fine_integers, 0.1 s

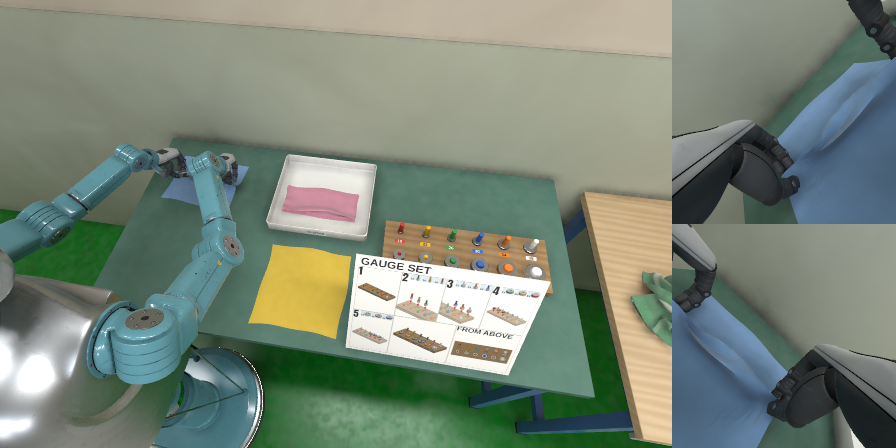R 665 -82 882, 3 0 -100, 100 -2 3, 0, tips 16 32 124, 21 46 124, 5 46 125. L 683 122 854, 2 -1 -100, -99 10 -2, 13, tips 16 -34 123, 21 -60 124, 4 -63 124. Base. Camera -23 -577 1834, 51 10 -86, 17 -99 -2
66533,-8216,88219,22235,21893,253,0,1566,3216,12446,2069,4642,12430,478,4561,12509,68297,12249,85418,-20980,23207,-338,1261,1573,-3388,12276,2087,-5958,12411,383,-6340,12438,0,0,0

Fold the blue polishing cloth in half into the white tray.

66527,-8197,88215,22236,21893,255,0,1636,4173,12211,1992,3979,12211,445,4349,12345,68523,12260,85418,-20977,23189,-357,1227,1461,-3202,12405,2087,-5873,12536,380,-6130,12542,-1,-20,0
